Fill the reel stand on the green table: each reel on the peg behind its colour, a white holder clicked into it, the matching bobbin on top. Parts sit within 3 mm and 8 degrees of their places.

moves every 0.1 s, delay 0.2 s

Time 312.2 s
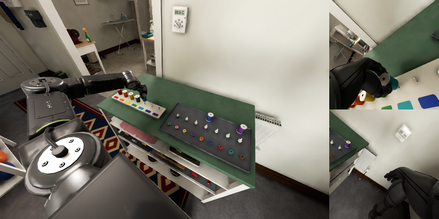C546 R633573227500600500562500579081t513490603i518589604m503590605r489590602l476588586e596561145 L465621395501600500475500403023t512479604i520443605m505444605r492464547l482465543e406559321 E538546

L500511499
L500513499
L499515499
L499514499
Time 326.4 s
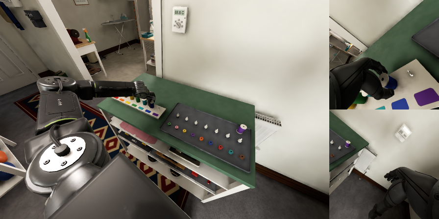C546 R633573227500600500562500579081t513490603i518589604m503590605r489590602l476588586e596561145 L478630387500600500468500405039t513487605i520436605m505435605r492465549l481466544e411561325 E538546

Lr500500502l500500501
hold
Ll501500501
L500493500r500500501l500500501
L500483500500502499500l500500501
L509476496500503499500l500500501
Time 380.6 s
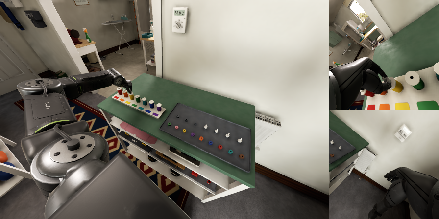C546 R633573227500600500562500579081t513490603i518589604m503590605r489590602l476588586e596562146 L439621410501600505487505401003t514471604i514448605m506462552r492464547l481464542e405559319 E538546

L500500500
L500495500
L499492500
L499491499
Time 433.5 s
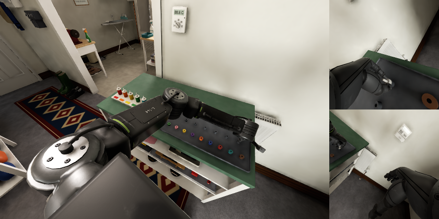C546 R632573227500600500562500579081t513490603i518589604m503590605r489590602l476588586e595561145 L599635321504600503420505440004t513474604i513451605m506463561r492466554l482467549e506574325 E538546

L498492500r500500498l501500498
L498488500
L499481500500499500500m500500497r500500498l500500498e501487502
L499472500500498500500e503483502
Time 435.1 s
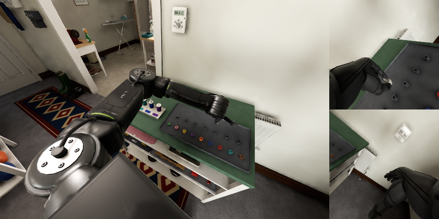C546 R632573227500600500562500579081t513490603i518589604m503590605r489590602l476588586e595561145 L565617339504600504434505425004t513473604i513450605m506462552r491465547l482466543e475562341 E538546

L439501532500492501500
L439500532500492501500e444497494
Re501500501 L439500531500493501500e446495491
L440500532500493500500e448493488
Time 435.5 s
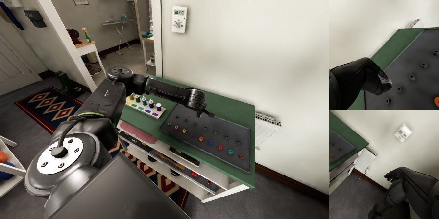C546 R633573227500600500562500579081t513490603i518589604m503590605r489590602l476588586e595561145 L545617350504600504441505419004t514473604i513450605m506462552r491464547l482466543e455561342 E538546

L440501531500492501500
L440500531500492501500
L440500531500492501500
L440500531500492500500
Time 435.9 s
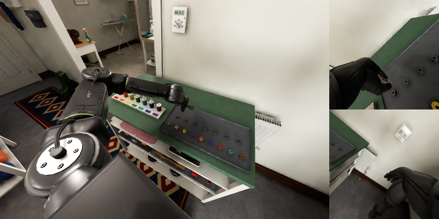C546 R633573227500600500562500579081t513490603i518589604m503590605r489590602l476588586e596561145 L525617362503600504448505415004t514473604i513450605m506462552r491464547l482466543e436560339 E538546

L442500530500492500500
L446501528500493500500
L455502523500494500500
L466504517500495500500
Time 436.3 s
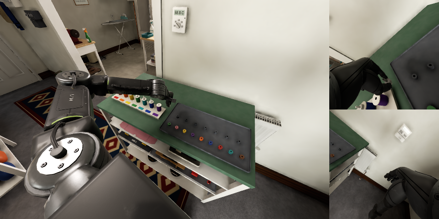C546 R633573227500600500562500579081t513490603i518589604m503590605r489590602l476588586e596561145 L504617372503600504457505410004t514473604i513450605m506462552r491464547l482466543e420559331 E538546

L478504511
hold
hold
hold
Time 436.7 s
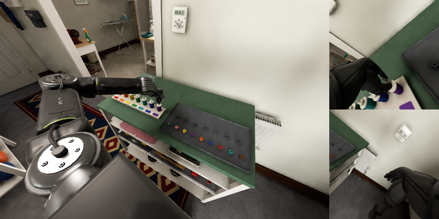C546 R633573227500600500562500579081t513490603i518589604m503590605r489590602l476588586e596561145 L492618379503600504462505408004t514473604i513450605m506462552r491464547l482466543e413559326 E538546

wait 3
L500499499
hold
hold
L500500499
hold
hold
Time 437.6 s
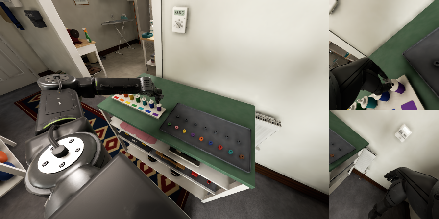C546 R633573227500600500562500579081t513490603i518589604m503590605r489590602l476588586e596561145 L491619380502600504463505407004t514473604i513450605m506462552r491464547l482466543e413560326 E538546

L499502499
L499504499
L499506499
L499506499
L499506499
L499505499t500489497l500499500
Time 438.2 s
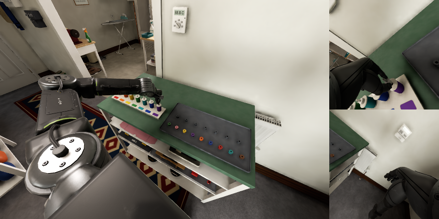C546 R633573227500600500562500579081t513490603i518589604m503590605r489590602l476588586e596561145 L491620380502600504462505407004t514473604i513450605m506462552r491464547l482466543e413560326 E538546

L500505499
hold
L500503500
hold
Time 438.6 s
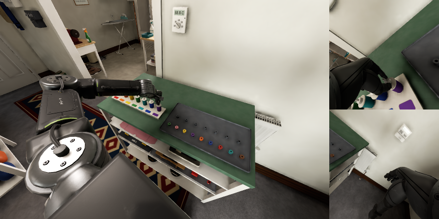C546 R633573227500600500562500579081t513490603i518589604m503590605r489590602l476588586e596561145 L491622380502600504463505407004t513473604i513450605m506462552r491464547l482465543e413560327 E538546

hold
L499501499
hold
Lt501487496i502513495
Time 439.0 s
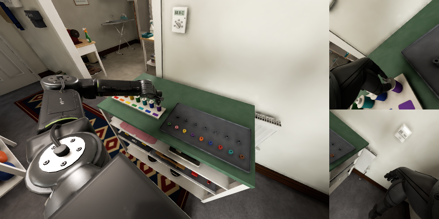C546 R633573227500600500562500579081t513490603i518589604m503590605r489590602l476588586e596561145 L491622380502600504463505407004t513473604i513450605m506462552r491464547l482465543e414560327 E538546

L498503500t502481493i504519492m500500501
L498506500t502480492
L498507500t502479492i504520491
L499508500
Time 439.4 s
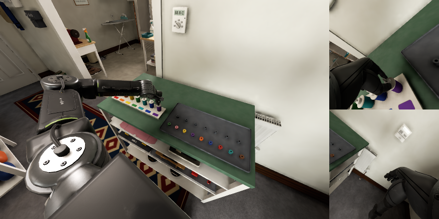C546 R633573227500600500562500579081t513490603i518589604m503590605r489590602l476588586e596561145 L491622380502600504463505407004t513473604i513451605m506462552r491464547l482465543e414560327 E538546

L499508500
L498508500
hold
hold
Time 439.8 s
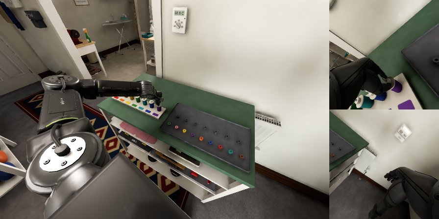C546 R633573227500600500562500579081t513490603i518589604m503590605r489590602l476588586e596561145 L491624381502600504462505407003t513473604i513451605m506462553r491464547l482465543e414561328 E538546

Lt501484494i503517493
L499505500t500494498i501507498
Lt500501500i500499500
Lt500501500
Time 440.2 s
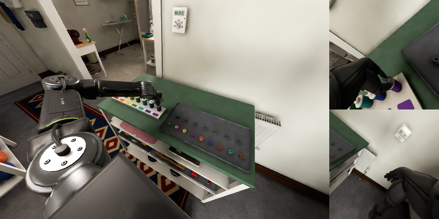C546 R633573227500600500562500579081t513490603i518589604m503590605r489590602l476588586e596561145 L491624381503600504462505407003t513473604i513450605m506462553r491464547l482465543e414561328 E538546

Lt500502501i500499500
Lt500504501i500499500
Lt500507501i500495500m500500501r500500501l500500501
Lt500511501i500492499m500501504l501502502
Lt500512501m500500504r500502505l501502504
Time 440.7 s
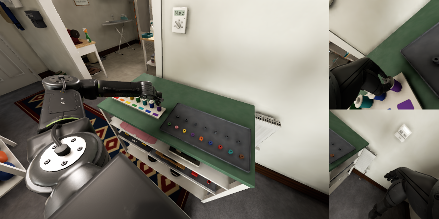C546 R633573227500600500562500579081t513490603i518589604m503590605r489590602l476588586e596561145 L491624381503600504462505407005t513473604i513448606m506462553r491464547l482465543e414561328 E538546

Lt500513501i500497500m499501506r500501503l500501503
Lt500512501m499500505l500500502
Lt500504501r500500502l500500501
L498498499t500497500m500500502l500500501
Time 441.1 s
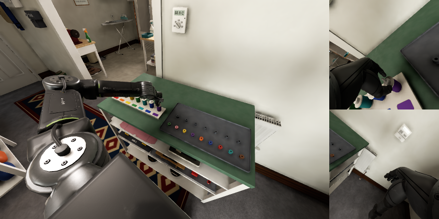C546 R633573227500600500562500579081t513490603i518589604m503590605r489590602l476588586e596561145 L491625380502600504462504407017t513482604i513440605m506463558r492466551l482467546e414561327 E538546

L499492499t500494500l500500501
L499485499m500500501r500500502l500500501
L500477499m500500501l501500501
L500472499r500500502l501500501
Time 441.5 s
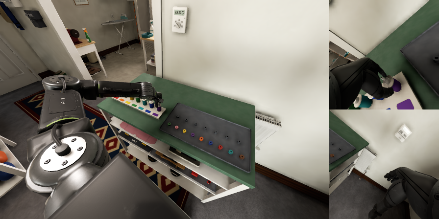C546 R633573227500600500562500579081t513490603i518589604m503590605r489590602l476588586e596561145 L490625380502600504463505407018t513483604i513441605m505463561r492466553l482467547e414561327 E538546

L500473498l500500501
L500477498l500500501
L500486498l500500501
hold
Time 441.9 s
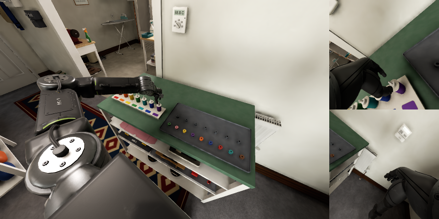C546 R633573227500600500562500579081t513490603i518589604m503590605r489590602l476588586e596561145 L491616380502600504463505407016t513481604i513441605m505463562r492466555l482467549e412559326 E538546

hold
hold
hold
Lt500502501i500496501m500500503
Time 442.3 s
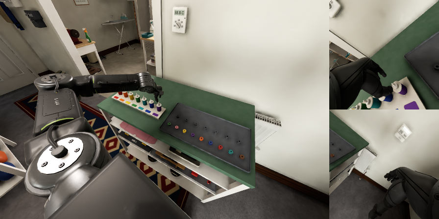C546 R633573227500600500562500579081t513490603i518589604m503590605r489590602l476588586e596561145 L491613380502600504463505407016t513481604i513441605m505463562r492466555l482467550e412559326 E538546

Lt500511502i500487502m499500516
Lt500521501i502478501m499484534
Lt500526498i505478498m499458539
Lt500520497i504483497m501448527
Li505490498m501465510
Lm501481500
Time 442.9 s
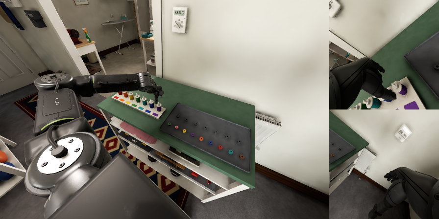C546 R633573227500600500562500579081t513490603i518589604m503590605r489590602l476588586e596561145 L491613380502600504463505407051t513499606i515420607m504450595r492466555l482467550e412559326 E538546

hold
Lt500498500i501501500m500499499
L504499495t500490501i500506501m500508500
L511499489500502500500t500485501i500511500m500512500
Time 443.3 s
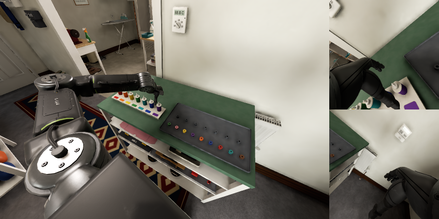C546 R633573227500600500562500579081t513490603i518589604m503590605r489590602l476588586e596561145 L491613380502600504463505407080t513510603i520412605m505412605r492466555l482467550e412559326 E538546

L523500480500503500500t500486500i500509499m500513500
L534500472500505501500t500488500m500512500e517498514
L543500465499506501500t500487500i500506499m500512500e525496519
L548499461499507500500t500492500i500511500m500512500
